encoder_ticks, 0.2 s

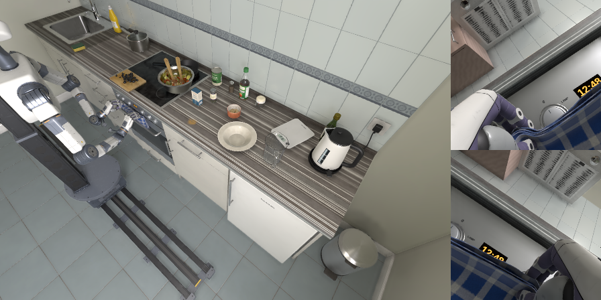R joints 5 37 -55 85 -121 -55 152, 503 -151 762, 90 29 -32, 30 10 95, 0, tips 14 44 122, 16 59 125, 4 56 125, -13 51 122, -28 53 109. L joints 35 17 -109 82 -72 -103 119, 472 32 764, 95 3 -32, -32 -1 -95, 0, tips 16 -44 123, 23 -56 127, 4 -53 124, -12 -48 122, -28 -50 109. Torso joints 683. Base. Camera 212 -1479 1928, 40 45 -80, 76 -65 1
2102,2466,1418,3018,675,1419,3774,0,14,44,122,16,59,125,4,56,125,-13,51,122,-28,53,109,2441,2238,809,2976,1233,877,3402,0,16,-44,123,23,-56,127,4,-53,124,-12,-48,122,-28,-50,109,683,0,0,2048

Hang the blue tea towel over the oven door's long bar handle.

2102,2444,1398,2953,657,1389,3807,0,19,73,106,19,38,117,5,47,121,-13,51,122,-28,53,109,2377,2222,856,2902,1191,911,3438,0,20,-73,106,19,-33,116,5,-45,120,-12,-48,122,-27,-50,109,683,0,0,2048
